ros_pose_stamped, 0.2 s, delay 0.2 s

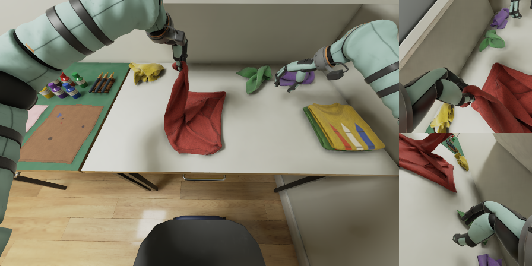R 635 -316 892, 0 0 -100, 69 72 0, 33, tips 13 16 104, 17 62 106, 3 62 105. L 629 58 976, -1 0 -100, -92 38 1, 0, tips 14 -30 105, 18 -43 106, 3 -38 105. Base. Head 0 41. Camera 221 -1 1222, 53 0 -85, 0 -100 0
right_pose: {position: {x: 0.6349, y: -0.3164, z: 0.8921}, orientation: {x: -0.374, y: -0.927, z: 0.000, w: 0.000}}
right_gripper: {position: 0.0331}
right_thumb: {thumb_x: 0.0129, thumb_y: 0.0164, thumb_z: 0.1042}
right_index: {index_x: 0.0174, index_y: 0.0622, index_z: 0.1056}
right_middle: {middle_x: 0.0031, middle_y: 0.0620, middle_z: 0.1055}
left_pose: {position: {x: 0.6285, y: 0.0581, z: 0.9761}, orientation: {x: 0.555, y: -0.832, z: -0.002, w: 0.003}}
left_gripper: {position: 0.0000}
left_thumb: {thumb_x: 0.0138, thumb_y: -0.0304, thumb_z: 0.1053}
left_index: {index_x: 0.0183, index_y: -0.0431, index_z: 0.1057}
left_middle: {middle_x: 0.0035, middle_y: -0.0377, middle_z: 0.1051}
base: {forward: 0.0000, left: 0.0000, turn_left: 0.000}
head: {pan: 0.001, tilt: 0.722}

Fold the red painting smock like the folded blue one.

right_pose: {position: {x: 0.6349, y: -0.3166, z: 0.8920}, orientation: {x: -0.374, y: -0.927, z: 0.000, w: 0.000}}
right_gripper: {position: 0.0330}
right_thumb: {thumb_x: 0.0131, thumb_y: 0.0160, thumb_z: 0.1043}
right_middle: {middle_x: 0.0030, middle_y: 0.0627, middle_z: 0.1049}
left_pose: {position: {x: 0.6275, y: 0.0030, z: 0.9575}, orientation: {x: 0.551, y: -0.835, z: -0.001, w: 0.000}}
left_thumb: {thumb_x: 0.0198, thumb_y: -0.0739, thumb_z: 0.0767}
left_index: {index_x: 0.0143, index_y: -0.0150, index_z: 0.0878}
left_middle: {middle_x: 0.0055, middle_y: -0.0237, middle_z: 0.0957}
base: {forward: 0.0001, left: 0.0001, turn_left: 0.000}
head: {pan: 0.000, tilt: 0.722}
